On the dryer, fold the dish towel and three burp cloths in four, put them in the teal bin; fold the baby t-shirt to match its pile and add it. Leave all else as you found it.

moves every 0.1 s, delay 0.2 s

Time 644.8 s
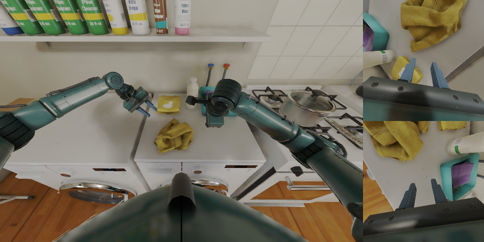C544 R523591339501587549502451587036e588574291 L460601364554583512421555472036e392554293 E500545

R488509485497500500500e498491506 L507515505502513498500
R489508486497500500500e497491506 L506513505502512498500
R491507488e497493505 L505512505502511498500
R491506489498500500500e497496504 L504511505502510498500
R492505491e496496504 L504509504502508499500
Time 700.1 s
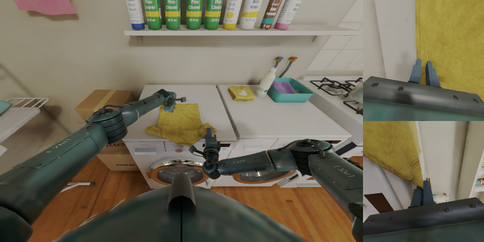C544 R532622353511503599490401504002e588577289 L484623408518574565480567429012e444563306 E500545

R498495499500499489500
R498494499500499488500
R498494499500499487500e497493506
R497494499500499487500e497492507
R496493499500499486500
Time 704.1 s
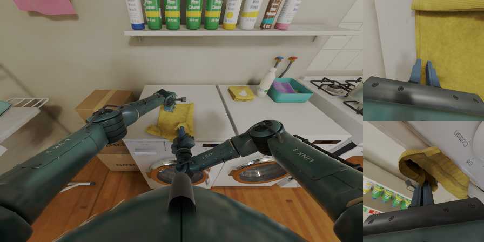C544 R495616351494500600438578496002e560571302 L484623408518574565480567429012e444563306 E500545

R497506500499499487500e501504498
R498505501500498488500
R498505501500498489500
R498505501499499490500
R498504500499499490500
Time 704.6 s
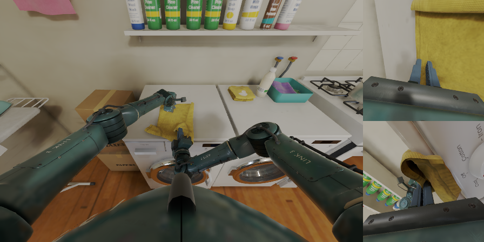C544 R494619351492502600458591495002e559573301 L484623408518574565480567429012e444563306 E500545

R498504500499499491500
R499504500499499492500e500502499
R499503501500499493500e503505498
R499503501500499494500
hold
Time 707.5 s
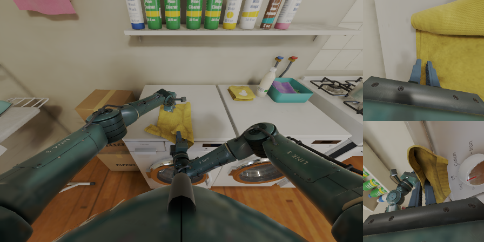C544 R492621347490505599480598493008e557573301 L484623408518574565480567429012e444563306 E500545

hold
hold
hold
R501500497
R501500493
R501500489e505506496
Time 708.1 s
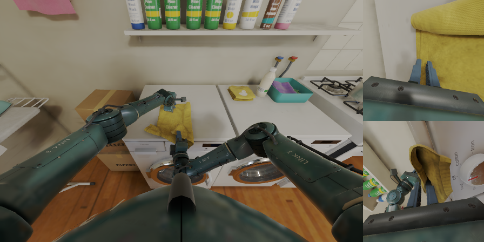C544 R491621347490505599481598493013e557573301 L484623408518574565480567429012e444563306 E500545

R501499487500500501500e507509494
R502499486e507509494
R501499487e506508495
R501499489
R501499492
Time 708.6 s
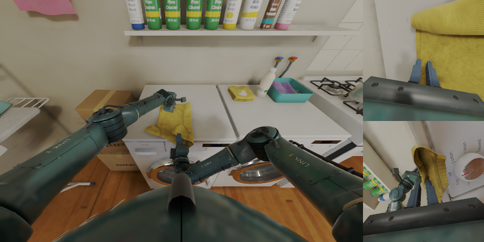C544 R492621341490505599480598493013e560576299 L484623408518574565480567429012e444563306 E500545

R500500495
hold
R500500500
hold
R500500501499500501500 L500500500
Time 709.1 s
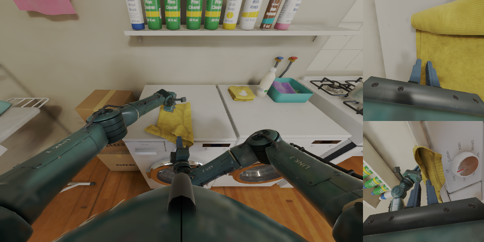C544 R492620337490505599480598493013e560578298 L484623408518574565480567429012e444563306 E500545

R500497500499500503500 L499499500
R501494500499500505500 L499497500
R501492500499501506500 L499494499
R501491500498501507500 L499493498
R500489499498501508500 L498492498
R501488499498501509500 L499492498
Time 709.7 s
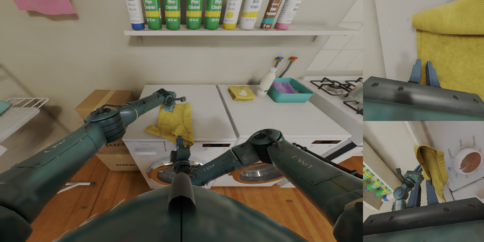C544 R493618337490506599474596491013e562577298 L484622407518574565480567429012e442562307 E500545

R501488499498501510500 L499491498
R501487500498501511500 L498492497500500500503
R501488501498501511500 L497492496
R501489503497501512500 L496493495499500500500
R502491504496502513500 L495493494
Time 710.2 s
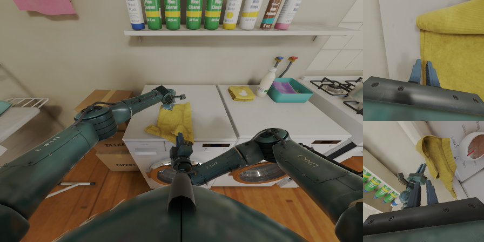C544 R493612337491509599458590488013e565576298 L483617406518574565480567429015e437561307 E500545

R502492505496502513500 L494493493498500500500
R502492505496502514500 L493493492
R502491505496502514500 L493493491498499500504
R503491505495502515500 L492493491498499501500
R503491506495502515500 L493493491498500501500e486491500
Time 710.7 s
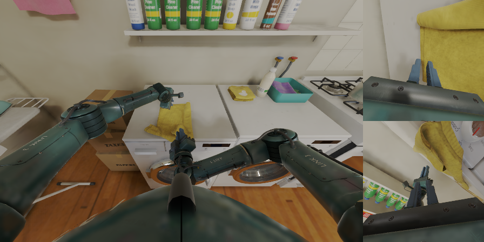C544 R494607339491513599437576484013e570576297 L481613403518575563480566427015e429559307 E500545

R503491506495502516500 L492493491498500500500e485492499
R502491506495502516500 L492492491498500500503
R502490506495502517500 L492492490498500501500
R502490506495502517500 L492492490498500501500
R502490507494502517500 L491492490498499501500
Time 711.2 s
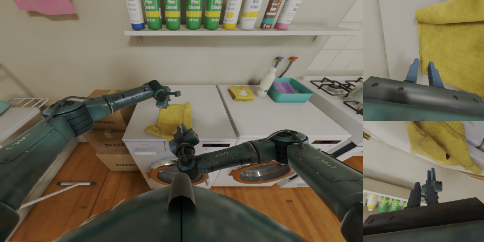C544 R496603342490520598418554481013e575576296 L476610398516578561480563425022e421556307 E500545

R503492508494503517500 L491493489497499500504
R504494511493504517500 L491495488496500501500
R504497513493505516500 L491497487495500501500
R504498514492506516500 L492498486495500501500
R504498514492506516500 L490499486495499501504
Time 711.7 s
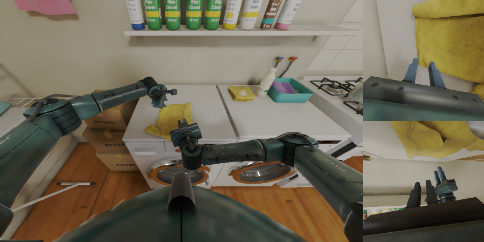C544 R497598346488527596405523481013e579577294 L472606393515581557480559422026e414553305 E500545

R504498514492506517500 L490499486495499501500
R504498514492506517500 L490498486495500501500
R503498515492506516500 L491498485495500501500
R503498515492506516500e502499500 L490498486495500502504
R503498514492506517500 L491499486495500502500
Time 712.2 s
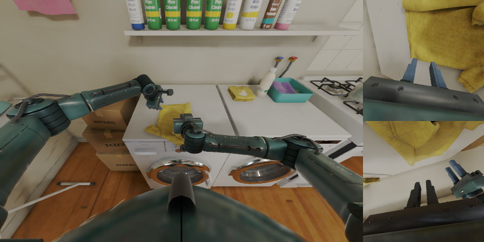C544 R499597354489537592401491491013e580578292 L467605385513586550479552417030e408552303 E500545

R504498514492506517500 L490499486495500501500
R504498513492506516500 L490499486495499501500
R504498514492506516500 L491498486495499501503
R503501517492507515500 L493500486495500501500
R504506519492508514500 L494503487495500501500
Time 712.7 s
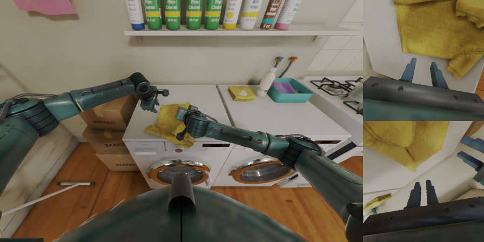C544 R501596361486547587408462506013e581579292 L461604378510590542479544413034e403550301 E500545

R504508520491509513500 L495505487494500502500
R504508520491509513500 L495505487494499502500
R504507519492509513500 L495504488495499501500
R504507519492509512500 L495504488495500501503
R503507519492509512500 L495504488495500501500e497497499
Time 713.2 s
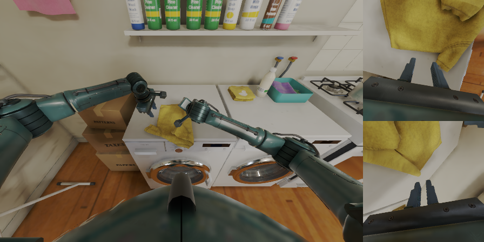C544 R503599371485556582423442526013e578580292 L458605370508594533478534409037e400550300 E500545

R503506519492509512500 L495504488495500501500
R503507517492508511500 L495504489495499501500
R503506517493507511500 L496504489495499501500
R503506516493507511500 L496503489495500501500
R503506516494508510500 L497503490495500501500
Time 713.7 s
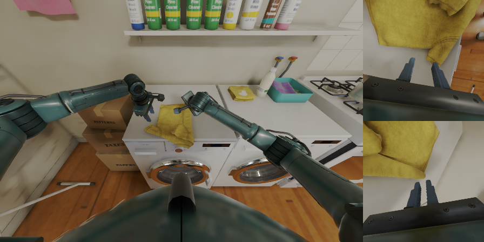C544 R505603381485564575443432547013e572580294 L456607364506597525479526406040e398549299 E500545

R502508517494507508500 L497505491496500501500
R501511519495507507500 L498508492496500501500
R501513519495507507500 L499510493496500501500
R501513518496506506500 L500509494496500501500
R501512517496505505500 L499508494497500501500
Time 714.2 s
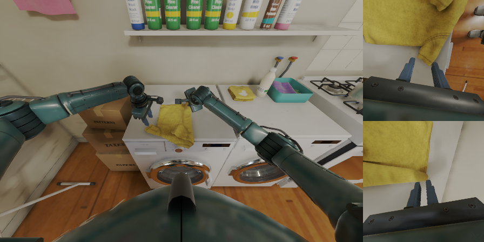C544 R507607390483570570462430561013e566579296 L454610359504598517478518404040e398550298 E500545

R500511516496505505500 L499507494497500501500
R500510514497505505500 L499507495
R501509512497505504500 L500507496498500500500
R501507512497504503500 L500506496498500500500
R500506510498503503500 L500504496498500501500
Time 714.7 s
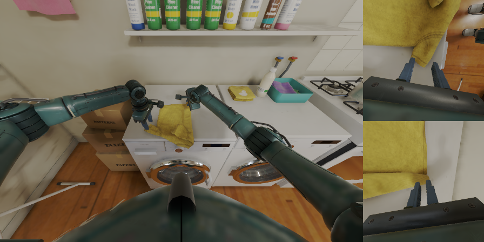C544 R507614399483573566476432569013e557576299 L454614356502599512478512403040e399552298 E500545

R500504506 L500503497
L500501499499500500500
R500500500
hold
hold
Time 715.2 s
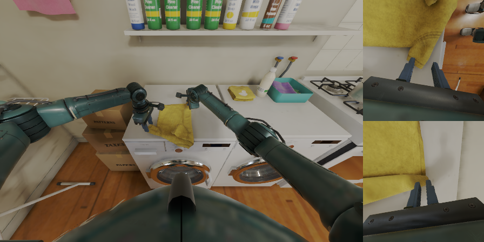C544 R507617403483574565482433572013e552573301 L454616355502600509478509403040e399553298 E500545

hold
R498503500 L500505500
R496505501 L500509500
R495507502 L500511500
R497507502 L500511501
R497507502 L501511500
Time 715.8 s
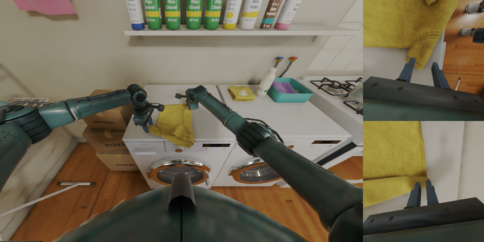C544 R506618403483574565482433572013e551573301 L454619355502600508478509403040e399553298 E500545

R496506502 L501510500
L500506500
R499501500500501500500
R500500500
hold
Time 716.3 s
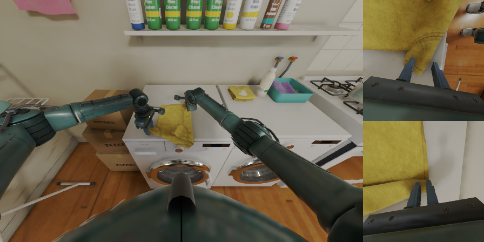C544 R505621404483574565482433572013e547572301 L454623355502600509478509403040e400556298 E500545

hold
R499501500 L500500500
R499502501
R499504501
R500504501
R500504500
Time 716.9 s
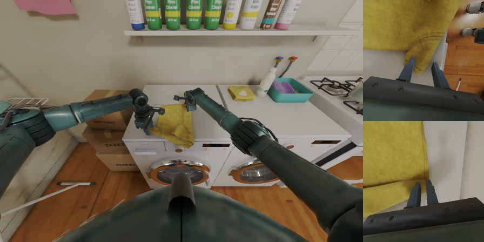C544 R505621404483574565482433572013e546572301 L454623355502600509478509403040e400556298 E500545

R500503500
R499504500500500499500
R499504501
R499503501
R500503501
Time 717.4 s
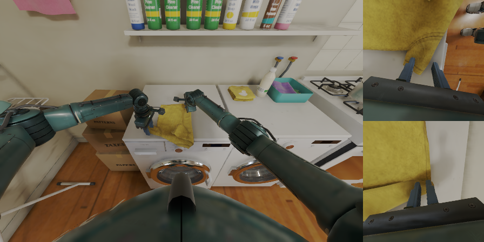C544 R504624404484575565482433572013e545572301 L454623355502600509478509403040e400556298 E500545

R499504501
R499505500
R500500500
R501500499
hold
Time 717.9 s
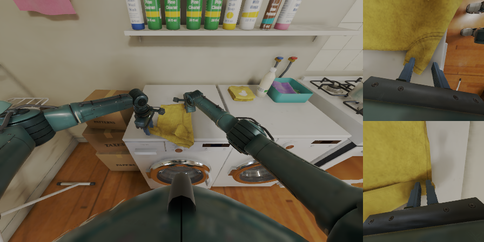C544 R504624405484574565481433572013e543571302 L454623355502600509478509403040e400556298 E500545

hold
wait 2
L500502500
L500504501
L500505501
L500504501
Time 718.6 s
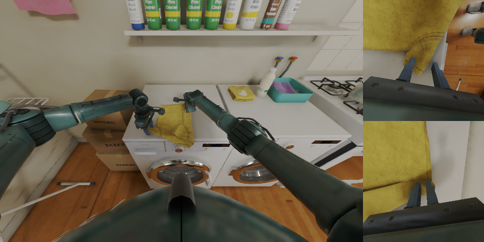C544 R504624405484574565481433572013e544571301 L454624355502600509478509403040e400556298 E500545

L500503500
hold
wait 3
L500501500
L500502500
L500503500
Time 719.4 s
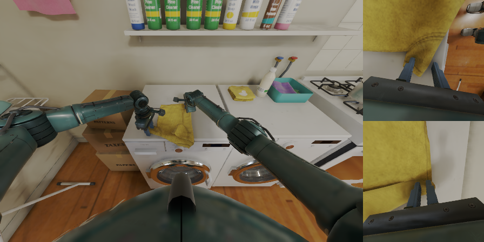C544 R504624405484574565481433572013e544571301 L454625355502600509478509403040e400557298 E500545

L500503500500500500497
L500504500
L500504501500500500494
L500503502
L500502503500500500494
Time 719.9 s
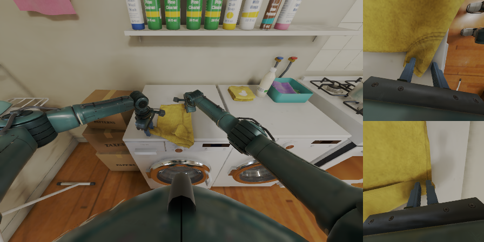C544 R504624405484574565481433572013e544571302 L454626355502600509478509403038e400557298 E500545

L500502503
L500502502500500500494
hold
L500503502500500500495
hold
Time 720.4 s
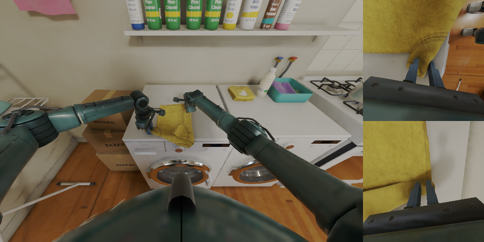C544 R504624405484574565481433572013e544571302 L454626356502600509478509403022e401557299 E500545

L501503501499500500495
L501503502
L500503501500500500494
L500503501500500500494
hold
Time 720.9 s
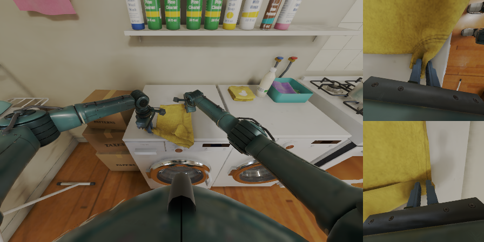C544 R504624405484574565481433572013e544571302 L454626357502600508479509403012e402557299 E500545

L500503500
hold
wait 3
L500501500502500500500
L500499500504500499500
L500498500506500499500
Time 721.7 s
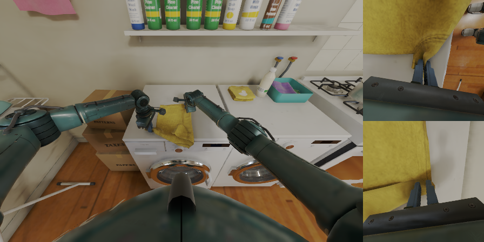C544 R504624405484574565481433572013e544571302 L454625357502600509479509403005e402557299 E500545

L501497500508500498500
L501496500509500498500
L501495500509500498500
L501494501509499498500
L501493501510499498500
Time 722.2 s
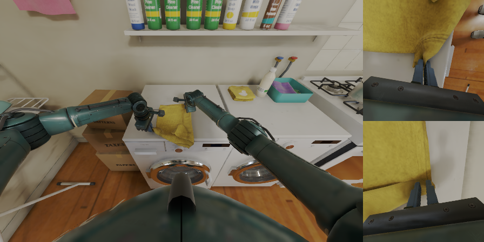C544 R504624404484574565481433572013e544571301 L454624357504597522479523405004e397557296 E500545

L501493500511500498500
L501493500512500498500
L502493500512501498500
L503493500512503499500
L504493500513503500500
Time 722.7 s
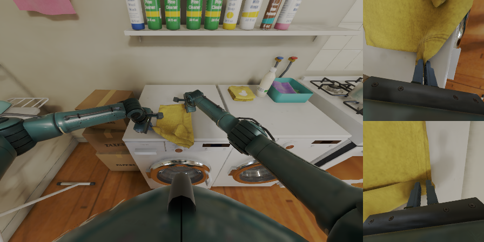C544 R504624404484574565481433572013e544571301 L455620357508591541481542411004e391557292 E500545

L504493500514503501500
L504493500515503501500
L504493500515504501500
L505493500515504502500
L506493500514505504500
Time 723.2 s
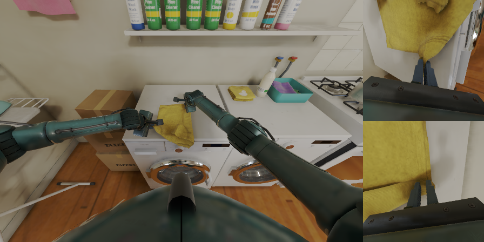C544 R504624404484574565481433572013e544571301 L457616357510578562475562426004e387559288 E500545

L507493500514505505500
L507493500514506506500e502504500
L507493500514506507500
L508493501515506508500
L508494500514505508500
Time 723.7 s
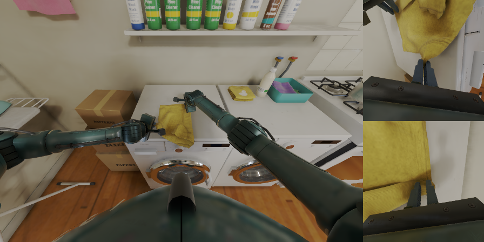C544 R504624404484574565481433572013e544571301 L460612357511560579463576447004e386562286 E500545

L509494500514505509500
L509495500513505512500
L508497500512505514500
L508497500511505514500
L508497500511505514500
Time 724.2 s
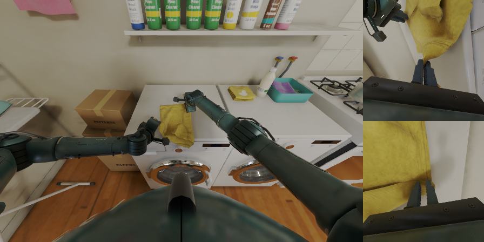C544 R504624404484574565481433572013e544571301 L465609357510541591445578471004e389566287 E500545

L509497500511505514500
L510496500511504515500e511501508
L510498499510503516500e513500510
L509499500508503517500
L509501500507502518500
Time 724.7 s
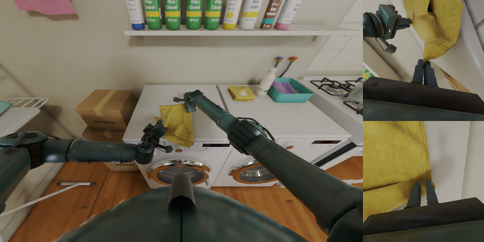C544 R504624405484574565481433572013e544571301 L470607356509525596424564491004e395568290 E500545

L509500500507502518500
L510500500507502518500
L509500500508502518500
L509501500507502518500
L509502500505501518500
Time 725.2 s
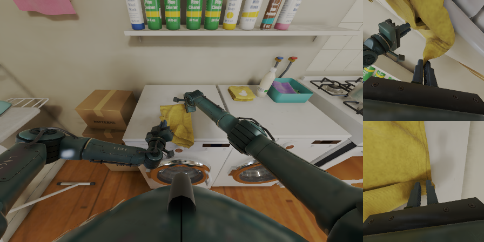C544 R504624404484574565481433572013e544571301 L475607356507514599407536501004e402569294 E500545

L509502500504501518500
L509503499503500519500e516497509
L509503499503500519500
L509503500503500519500
L508504500503500518500
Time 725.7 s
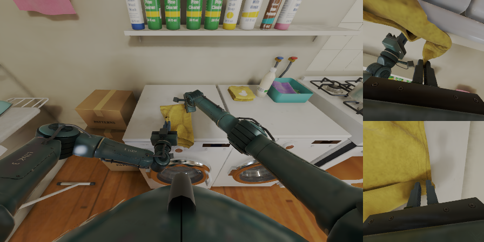C544 R504624404484574565481433572013e544571301 L480608356505507600400503505004e410569298 E500545

L508504500502500518500
L508505500501500518500
L507505500501499518500
L507506500500499518500
L507505500500500517500
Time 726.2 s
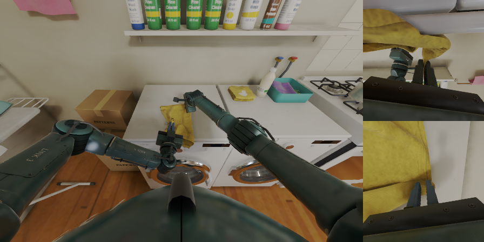C544 R504624404484574565481433572013e544571301 L484611356503504600405469504004e418569301 E500545

L506505500500500517500e515496505
L506506500500499516500
L506506500500499516500
L505505500500499516500
L504504500500500515500e507503500
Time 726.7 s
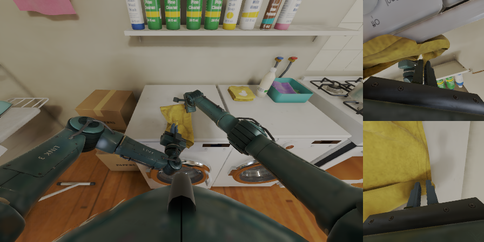C544 R504625404484574565481433572013e544571301 L487614356500504600419442502004e426568304 E500545

L504504500499500515500e504506498
L504505500499499514500e505505499
L504505500499499514500
L504504500500500513500
L503503500500500513500e505503499
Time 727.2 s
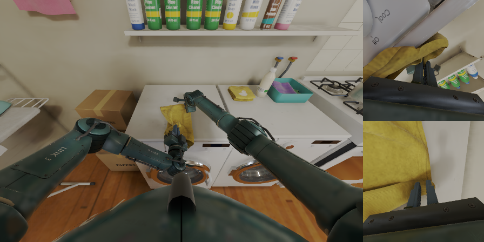C544 R504624404484574565481433572013e544571301 L489615356498504600436423502004e430569304 E500545

L502504500499499512500e501508496
L501504500499499511500
L501504500499499511500
L502503500499500510500
L501503500499500510500
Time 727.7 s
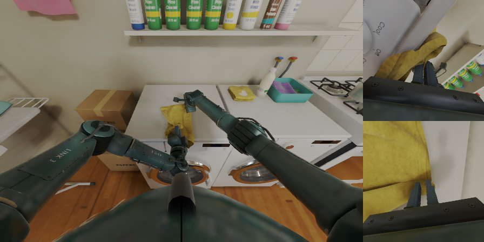C544 R504624405484574565481433572013e544571301 L491618356495504600457410502004e432571303 E500545

L500503500499499509500
L501503500499499508500
L501502500499500507500e500504498
L501502500499500507500
L501502500499500506500e498505498
